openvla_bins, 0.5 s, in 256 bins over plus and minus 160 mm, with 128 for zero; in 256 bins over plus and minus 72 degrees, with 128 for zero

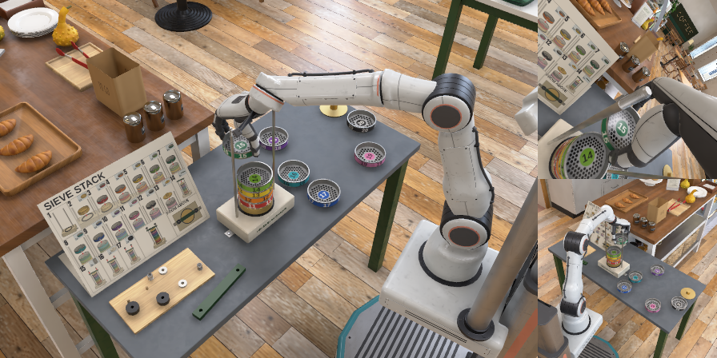R -84 -108 1562, 11 59 80, -74 -49 46, 99, tips 22 6 177, 34 126 178, 9 127 178, -14 60 80, -31 59 72. Base. Camera 1303, 0 -70 -72

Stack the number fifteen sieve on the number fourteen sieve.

155 175 123 128 130 129 158 128 128 128 128 128 128 128 128 128 128 128 128 128 128 128 128 128 128
